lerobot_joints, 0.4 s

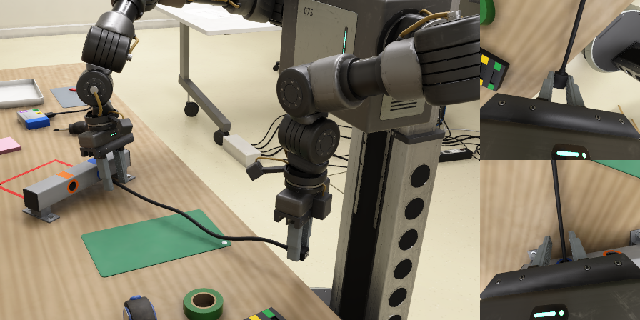R joints 102 7 -126 77 -50 28 44, 580 -83 32, -10 17 -98, 86 50 0, 34. L joints 112 51 -125 134 -68 -2 110, 383 334 58, 0 0 -100, -86 -52 0, 23. Torso joints 668. Camera 872 1025 601, -43 -80 -41, -89 46 4
{"right_j1.pos": 101.9, "right_j2.pos": 7.5, "right_j3.pos": -126.1, "right_j4.pos": 76.7, "right_j5.pos": -50.5, "right_j6.pos": 27.6, "right_j7.pos": 43.7, "right_grip.pos": 30, "left_j1.pos": 111.8, "left_j2.pos": 51.1, "left_j3.pos": -125.1, "left_j4.pos": 134.1, "left_j5.pos": -67.9, "left_j6.pos": -2.3, "left_j7.pos": 109.5, "left_grip.pos": 21, "t1.pos": 667.9}

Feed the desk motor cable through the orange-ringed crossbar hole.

{"right_j1.pos": 101.9, "right_j2.pos": 7.4, "right_j3.pos": -126.1, "right_j4.pos": 76.6, "right_j5.pos": -50.5, "right_j6.pos": 27.7, "right_j7.pos": 43.7, "right_grip.pos": 0, "left_j1.pos": 111.8, "left_j2.pos": 51.1, "left_j3.pos": -125.1, "left_j4.pos": 134.2, "left_j5.pos": -67.9, "left_j6.pos": -2.3, "left_j7.pos": 109.5, "left_grip.pos": 0, "t1.pos": 667.9}
